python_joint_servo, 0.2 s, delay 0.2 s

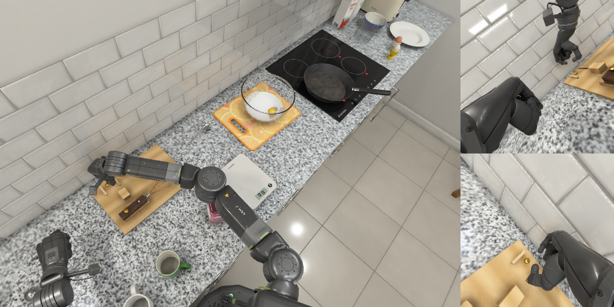R joints 93 35 -82 48 71 -61 23, 714 -349 69, 0 0 -100, 99 -14 0, 15, tips 17 26 106, 17 68 108, 6 43 74, -10 40 66, -22 39 59. L joints 86 5 -77 52 80 -27 -4, 700 -115 100, 34 -37 -87, -59 63 -50, 0, tips 21 -44 80, 17 -47 124, 6 -44 75, -10 -40 66, -22 -38 60. Torso joints 271. Base. Camera 211 -42 1046, 8 -52 -85, -95 -30 10
right.servo_j([1.621, 0.608, -1.431, 0.831, 1.231, -1.062, 0.408])
right.gripper.move(0.015)
right.move_thumb(0.017, 0.026, 0.106)
right.move_index(0.017, 0.068, 0.108)
right.move_middle(0.006, 0.043, 0.074)
right.move_ring(-0.010, 0.040, 0.066)
right.move_little(-0.022, 0.039, 0.059)
left.servo_j([1.494, 0.094, -1.350, 0.905, 1.397, -0.477, -0.064])
left.gripper.move(0.000)
left.move_thumb(0.021, -0.044, 0.080)
left.move_index(0.017, -0.047, 0.124)
left.move_middle(0.006, -0.044, 0.075)
left.move_ring(-0.010, -0.040, 0.066)
left.move_little(-0.022, -0.038, 0.060)
torso.move(0.271)
base.move(0.000, 0.000, 0.000)

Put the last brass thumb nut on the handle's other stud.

right.servo_j([1.574, 0.585, -1.413, 0.766, 1.248, -1.005, 0.327])
right.move_thumb(0.018, 0.026, 0.106)
right.move_ring(-0.010, 0.040, 0.065)
right.move_little(-0.021, 0.039, 0.059)
left.servo_j([1.494, 0.095, -1.350, 0.908, 1.396, -0.477, -0.062])
left.move_index(0.017, -0.048, 0.124)
left.move_ring(-0.010, -0.040, 0.067)
